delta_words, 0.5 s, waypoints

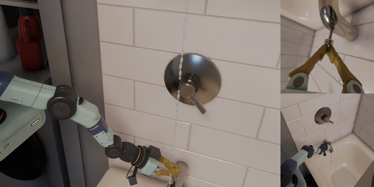R 115 670 638, 84 53 10, -11 0 99, 0. Camera 1366, 0 51 86, 100 -1 0

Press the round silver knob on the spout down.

R left 2 down 13 tipaway 0 open 1
